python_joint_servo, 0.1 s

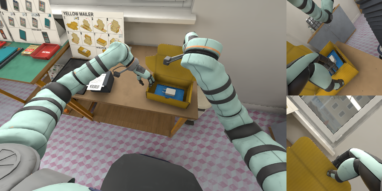R joints 62 14 -28 111 30 -115 80, 606 -36 952, 49 1 -87, 87 1 49, 0, tips 13 33 104, 18 44 105, 3 42 105. L joints 59 47 -38 91 120 -86 -29, 526 115 787, 0 -9 -100, 8 99 -9, 24, tips 13 -21 104, 17 -59 106, 4 -57 104. Torso joints 149. Base. Head 14 45. Camera 198 20 1243, 49 17 -86, 24 -97 -6
right.servo_j([1.082, 0.251, -0.484, 1.945, 0.520, -2.008, 1.395])
right.gripper.move(0.000)
right.move_thumb(0.013, 0.033, 0.104)
right.move_index(0.018, 0.044, 0.105)
right.move_middle(0.003, 0.042, 0.105)
left.servo_j([1.028, 0.819, -0.667, 1.589, 2.102, -1.509, -0.504])
left.gripper.move(0.024)
left.move_thumb(0.013, -0.021, 0.104)
left.move_index(0.017, -0.059, 0.106)
left.move_middle(0.004, -0.057, 0.104)
torso.move(0.149)
base.move(0.000, 0.000, 0.000)
head.move(0.249, 0.782)

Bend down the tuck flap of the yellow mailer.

right.servo_j([1.057, 0.268, -0.524, 2.007, 0.487, -2.016, 1.433])
right.move_thumb(0.017, 0.063, 0.087)
right.move_index(0.016, 0.024, 0.094)
right.move_middle(0.004, 0.030, 0.098)
left.servo_j([1.028, 0.815, -0.676, 1.580, 2.094, -1.513, -0.504])
left.gripper.move(0.026)
left.move_index(0.018, -0.058, 0.105)
left.move_middle(0.003, -0.060, 0.107)
torso.move(0.148)
head.move(0.246, 0.782)
